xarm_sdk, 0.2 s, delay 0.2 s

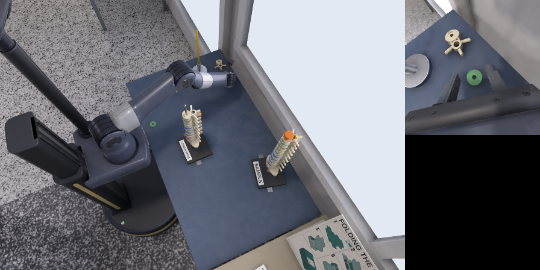R 714 265 33, 26 62 -74, 92 -40 0, 53. Base. Camera 253 -581 1287, 14 40 -91, 92 -39 -3
arm.set_servo_cartesian([714.0, 265.1, 33.2, -179.6, -42.0, 66.4])
arm.set_gripper_position(412)
base.move(0.0, 0.0, 0.0)

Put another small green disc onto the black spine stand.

arm.set_servo_cartesian([715.5, 268.2, 15.5, -179.8, -42.0, 66.3])
